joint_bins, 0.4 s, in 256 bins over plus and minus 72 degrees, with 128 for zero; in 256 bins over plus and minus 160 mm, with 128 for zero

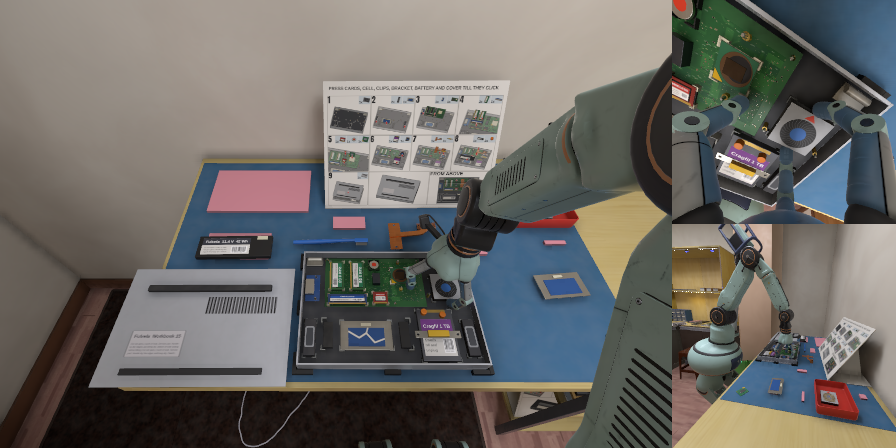R joints 3 18 123 10 29 78, 373 1 27, 0 8 -100, 1 -100 -8, 77, tips 0 -52 147, 36 25 145, -36 25 146. Torso joints 230. Base. Head 0 52. Camera 50 210 648, 62 0 -79, 0 -100 0

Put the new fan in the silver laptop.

128 128 128 128 128 128 148 128 128 128 133 130 129 123 130 128 128 128 128 128 128 128
